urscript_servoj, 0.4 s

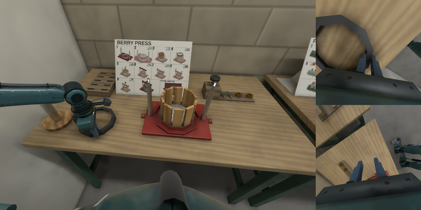R joints 125 67 -110 75 -80 106 -65, 455 -493 284, 0 0 -100, -95 31 0, 33. L joints 100 59 -123 107 88 -65 -23, 426 300 24, 0 0 -100, -94 -35 0, 15. Torso joints 361. Base. Head 5 43. Camera 112 7 494, 73 6 -68, 8 -100 0
servoj([2.1799, 1.1702, -1.9201, 1.3021, -1.4010, 1.8417, -1.1407]) # right
rq_move(179) # right
servoj([1.7466, 1.0279, -2.1382, 1.8613, 1.5405, -1.1415, -0.4010]) # left
rq_move(221) # left
set_torso([0.361])
set_base([0.000, 0.000, 0.0000])
set_head([0.0802, 0.7510])

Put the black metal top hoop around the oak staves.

servoj([2.1806, 1.1718, -1.9199, 1.3025, -1.4013, 1.8422, -1.1415]) # right
servoj([1.7939, 1.0388, -2.1093, 1.8858, 1.5758, -1.2041, -0.4091]) # left
rq_move(255) # left
set_base([0.000, 0.000, -0.0001])
